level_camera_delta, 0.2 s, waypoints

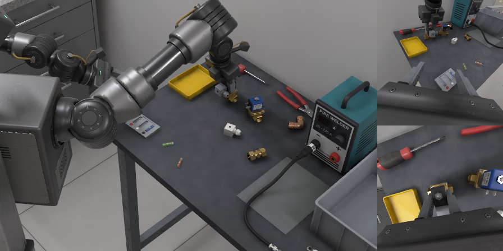R 148 1305 1496, 22 96 18, 64 0 -77, 30. L -156 1240 1397, 87 48 8, 3 11 -99, 76. Camera 1360, 1 71 71, 100 -2 0

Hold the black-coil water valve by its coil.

R499495499500500500471 L500500500
